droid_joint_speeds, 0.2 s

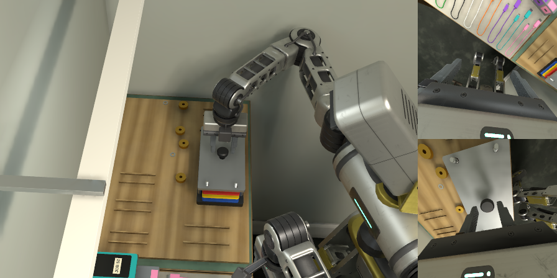R joints 87 100 -82 130 -87 93 -40, 276 -391 943, 0 0 -100, -94 35 0, 42. L joints 109 30 -81 111 -67 101 -95, 347 75 1076, 0 0 -100, 0 -100 0, 110. Torso joints 376. Base. Camera 655 486 2103, -23 -60 -76, -95 31 4

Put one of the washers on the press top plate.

[0.05, 0.05, 0.10, -0.01, 0.08, 0.11, -0.23, 0.77, 0.00, 0.00, 0.00, 0.00, 0.00, 0.00, 0.00, 0.00, 0.000, 0.000, 0.000, 0.00]
